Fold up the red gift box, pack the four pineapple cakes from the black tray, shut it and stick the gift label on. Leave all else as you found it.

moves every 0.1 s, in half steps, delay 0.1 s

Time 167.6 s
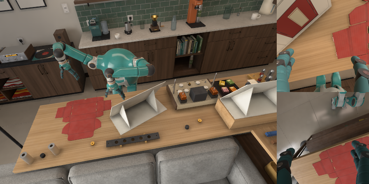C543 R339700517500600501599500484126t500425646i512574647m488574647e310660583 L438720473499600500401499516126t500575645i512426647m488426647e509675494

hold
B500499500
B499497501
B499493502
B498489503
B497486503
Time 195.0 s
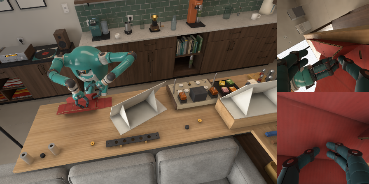C543 R372741472519598490588488547014t500484645i512516647m488516647e303693523 L382726493418550472557574464068t500544645i512458646m488458646e473688569

L475520519
L481518517t500499500e498494501
L504498492
L527476467
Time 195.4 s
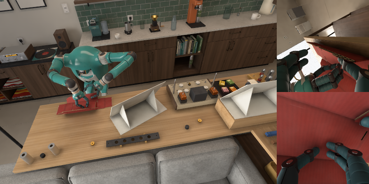C543 R372741472519598490588488547015t500484645i512516647m488516647e303694523 L377728496418550472557574464068t500543645i512458646m488458646e472688569

L527478467
hold
hold
hold
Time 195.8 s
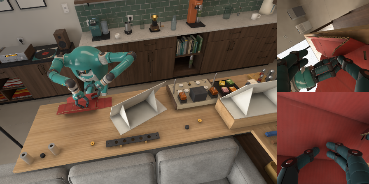C543 R372741472519598490588488547015t500484645i512516647m488516647e303694523 L381725492418550472557574464068t500543645i512458646m488458646e472687568

hold
R495514504 L529488505501500497500t500497500i500503500m500503500
R490498514502502499500 L559476511502500493500t500488500i500512500m500512500
R482496534502504499500 L572482519500500489500t500488500m500512500
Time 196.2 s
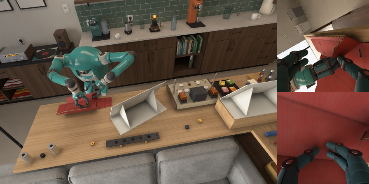C543 R372741472519598490587488547016t500482646i512516647m488516647e302694523 L385723493419551472558573464065t500541645i512459646m488459646e473687570

R474500552e428492489 L573494527502500489500t500488500i500512500m500512500
R471504557t500498501e430492493 L580506535509494497500t500498500i500502500m500502500
R476506557t500501500e442492497 L592516544515486505500t500490498i500508499m500508499
R485506554t500502499e457500498 L598520550518484509500t500499500i500501500m500501500
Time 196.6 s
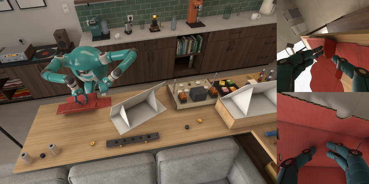C543 R366740484519598490588488546022t500477648i512516647m488516647e287691521 L404723501422555471562573472041t500529645i512471646m488471646e477686587

R491506548t500503499e472500499 L599518552519484510500t500490498i500507499m500508499
R494506542t500503499 L596518551517482511500t500500501i500502501m500502501
R492504543t500503499 L596522551517482511500t500495499i500504499m500505499
R495504544t500503499 L589532547516484509500t500503501i500500501m500499500
